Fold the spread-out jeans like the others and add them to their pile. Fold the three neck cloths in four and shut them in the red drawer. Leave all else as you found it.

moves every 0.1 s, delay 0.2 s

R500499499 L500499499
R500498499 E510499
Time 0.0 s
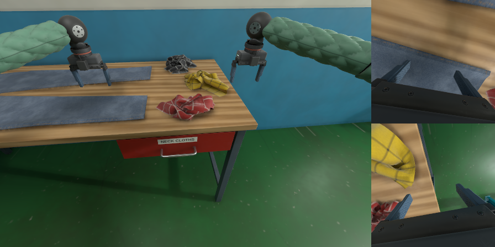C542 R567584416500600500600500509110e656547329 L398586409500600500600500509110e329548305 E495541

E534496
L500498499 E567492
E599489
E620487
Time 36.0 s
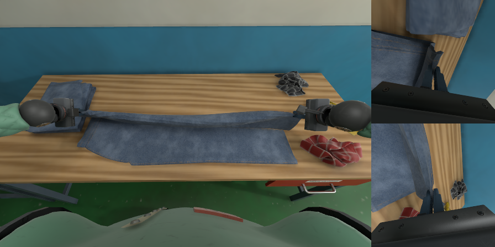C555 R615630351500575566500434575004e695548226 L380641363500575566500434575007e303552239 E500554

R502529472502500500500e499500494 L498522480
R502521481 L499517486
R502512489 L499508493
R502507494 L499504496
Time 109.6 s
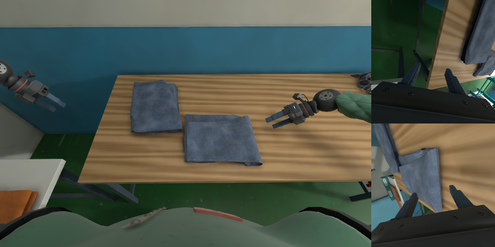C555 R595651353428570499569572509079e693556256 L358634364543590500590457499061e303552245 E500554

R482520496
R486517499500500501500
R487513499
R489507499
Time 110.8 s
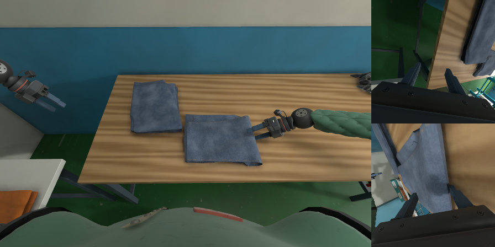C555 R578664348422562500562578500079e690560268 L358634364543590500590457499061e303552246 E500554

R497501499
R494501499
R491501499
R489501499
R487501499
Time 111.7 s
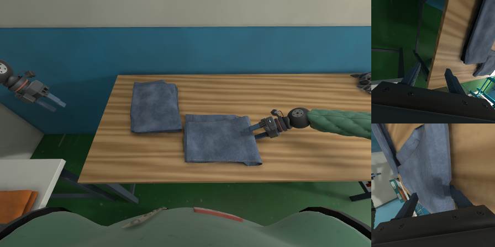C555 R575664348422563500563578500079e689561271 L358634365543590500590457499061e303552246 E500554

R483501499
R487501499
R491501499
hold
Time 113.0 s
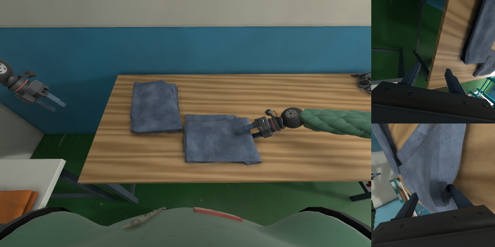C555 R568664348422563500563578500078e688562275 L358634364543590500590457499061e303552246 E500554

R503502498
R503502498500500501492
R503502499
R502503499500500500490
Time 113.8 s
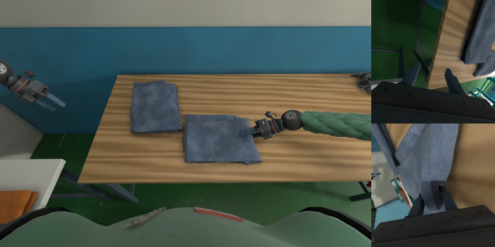C555 R569668347421562500562579500039e688563274 L358634364543590500590457499061e303552245 E500554

R502503500
R502502500500500500494
R502502499
R501502499
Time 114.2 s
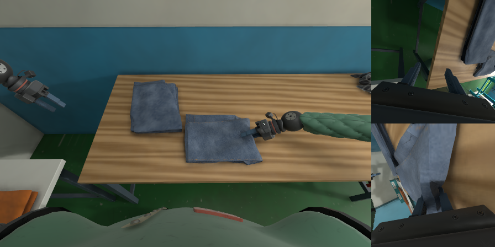C555 R570669348421562500562579500027e688564274 L358634364543590500590457499061e303552245 E500554

hold
hold
R501501499500500500490
Re498499507
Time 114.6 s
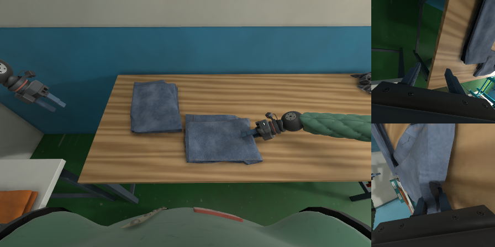C555 R570669348421562500562579500024e688564274 L358634364543590500590457499061e303552245 E500554

R500501499500500500490
R500501499500500500490
R500502498500500499491
R500502498500500499491
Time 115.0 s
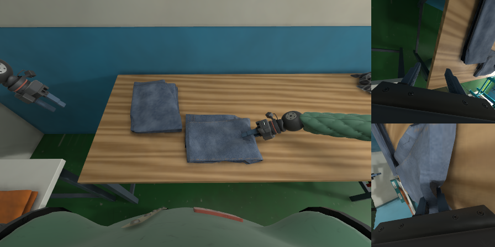C555 R570669348421561500561579500018e688563275 L358633364543590500590457499061e303552245 E500554

R500501498500500499491
hold
hold
R501502499
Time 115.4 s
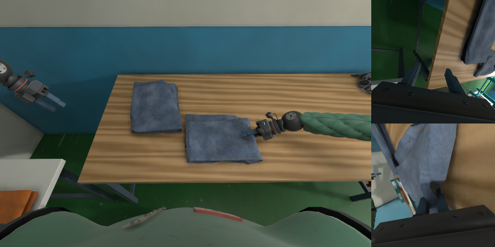C555 R570669348421561500561579500017e688563275 L358633364543590500590457499061e303552245 E500554

hold
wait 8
R499498498500500498500
R496493498500500497500
R492486499500500495500
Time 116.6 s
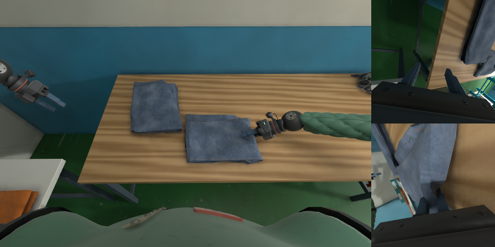C555 R570669348421561500561579500017e688563275 L358633364543590500590457499061e303552245 E500554

R488480499500500494500
R485476499500500493500
R483475498500500493500
R480473499500500491500e494488518
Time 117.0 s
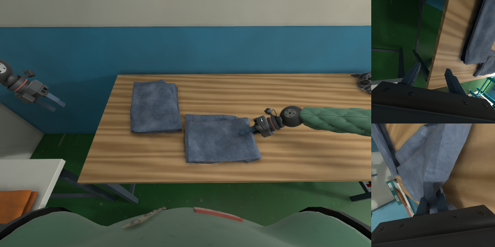C555 R566662347426567500567574500016e688560276 L358633364543590500590457499061e303552245 E500554

R477473499500500489500e491489524
R474471499500500488500e488485531
R472469499499500489500e484482536
R470467499499500489500e480479541
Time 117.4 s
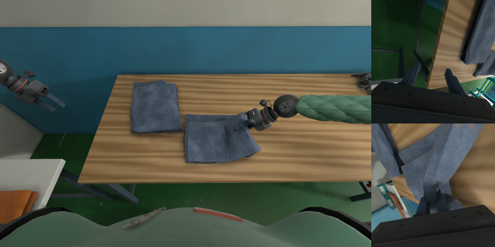C555 R557651347437578501578563500016e686554282 L358633364543590500590457499061e303552245 E500554

R470468499500500489500e476477544
R471468499500500488500
R472467499500500489500
R472468498500500489500
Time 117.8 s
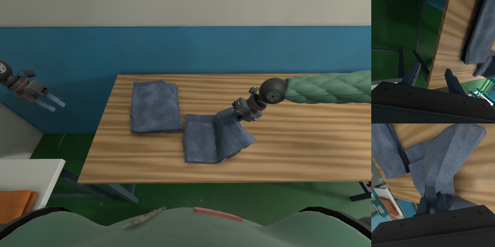C555 R544638347452588500588548500015e679545297 L358633364543590500590457499061e303552245 E500554

R471467498499500489500e463470545
R471468498499500489500e460467544
R470467499500500489500e457465542
R473467499500500489500e456465537
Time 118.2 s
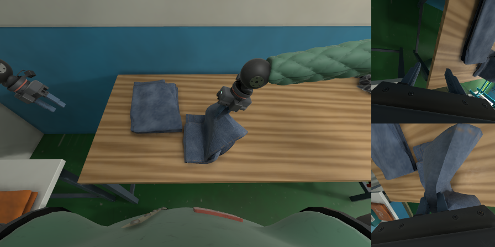C555 R531624347467594500594533500015e666533315 L358633364543590500590457499061e304552245 E500554

R476466498500500489500e455466532
R481464498500500490500e462466523
R486464498500500491500e467468516
R490463499499500493500e474472510
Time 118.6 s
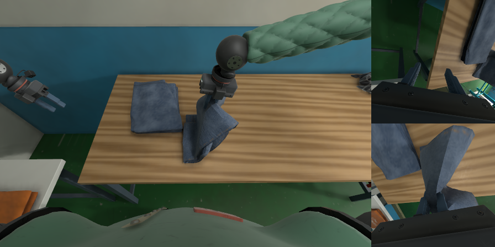C555 R519611347484599500599516500015e649517330 L358634364543590500590457499061e304552244 E500554

R492462499499500495500e480476505
R493460500500500496500e483477502
R494461500500500496500e485478501
R495459500500500496500e487478499
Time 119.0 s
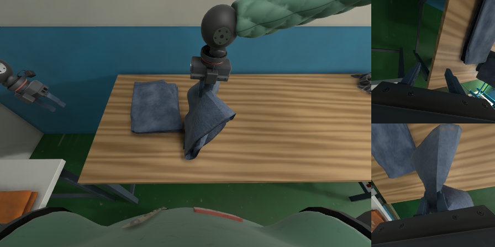C555 R514595347493600500600507500015e639504333 L359633364543590500590457499061e304552244 E500554

R497461500500500496500e488480498
R498467500500500497500e490484498
R500475499e493490499
R502486499500500499500e496496501
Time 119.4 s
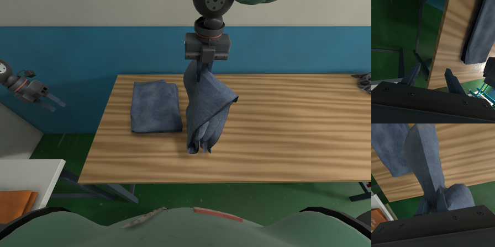C555 R512579348499600500600501500015e635494331 L359633364543590500590457499061e304552244 E500554

Re495500504
hold
hold
hold
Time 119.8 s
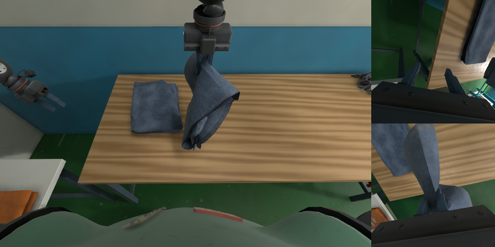C555 R512575348500600500600500500015e634491330 L359634364543590500590457499061e304552244 E500554

hold
hold
hold
hold
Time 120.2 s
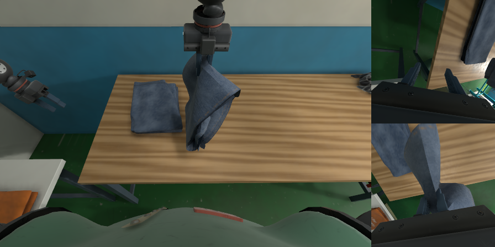C555 R512575348500600500600500500015e634491330 L359634364543590500590457499061e304552244 E500554

R501497499
hold
hold
hold
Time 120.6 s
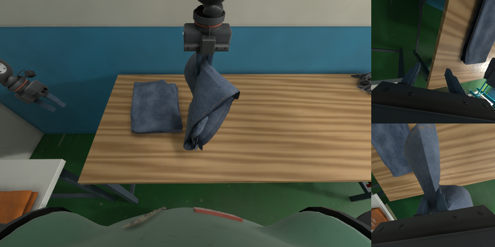C555 R512575348500600500600500500015e634491330 L359634364543590500590457499061e304552244 E500554

hold
hold
hold
hold
